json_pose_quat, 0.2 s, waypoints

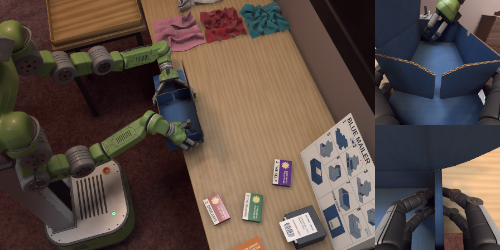R 628 -123 796, 60 -7 -79, -2 -100 7, 7, tips 18 -11 145, 18 12 146, -18 11 144, -18 -13 144. L 593 99 788, -2 -96 -29, -100 2 0, 126, tips 18 90 136, 18 -90 136, -18 -90 136, -18 91 136. Base. Camera 529 -974 2398, 5 50 -86, 97 -24 -9
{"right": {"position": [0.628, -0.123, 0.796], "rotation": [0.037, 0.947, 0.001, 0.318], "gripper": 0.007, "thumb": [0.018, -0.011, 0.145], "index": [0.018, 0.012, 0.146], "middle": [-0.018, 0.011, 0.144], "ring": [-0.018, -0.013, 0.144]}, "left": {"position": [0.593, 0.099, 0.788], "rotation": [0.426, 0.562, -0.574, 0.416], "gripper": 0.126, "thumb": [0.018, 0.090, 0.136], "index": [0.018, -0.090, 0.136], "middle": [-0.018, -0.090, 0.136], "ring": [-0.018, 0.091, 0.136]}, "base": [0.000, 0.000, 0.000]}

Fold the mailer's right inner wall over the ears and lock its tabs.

{"right": {"position": [0.629, -0.123, 0.789], "rotation": [0.021, 0.959, -0.003, 0.283], "gripper": 0.025, "thumb": [0.018, -0.020, 0.146], "index": [0.018, 0.020, 0.145], "middle": [-0.018, 0.021, 0.146], "ring": [-0.018, -0.025, 0.146]}, "left": {"rotation": [0.424, 0.562, -0.575, 0.416], "thumb": [0.018, 0.091, 0.135], "index": [0.018, -0.092, 0.135], "middle": [-0.018, -0.091, 0.136], "ring": [-0.018, 0.090, 0.135]}}
